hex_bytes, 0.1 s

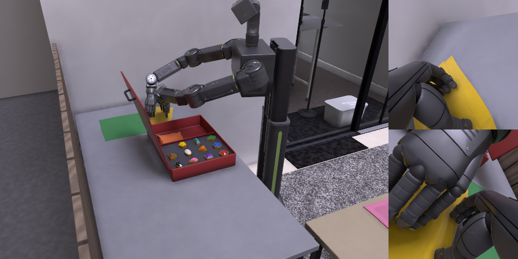R -264 931 1794, 0 100 -1, -2 -1 -100, 51, tips 12 8 104, 17 71 106, 3 71 106, -10 71 102, -23 73 92. L -181 932 1785, 0 100 1, -2 1 -100, 51, tips 13 -8 104, 18 -71 105, 3 -71 105, -11 -71 102, -23 -74 92. Base. Camera 951, -1 51 86, 100 2 0

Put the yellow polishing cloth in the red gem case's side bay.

8008018147EB8058005EB8008008008008008008008008008008008008008008007FF8018148008008005E4800800800800800800800800800800800800800800800800800800
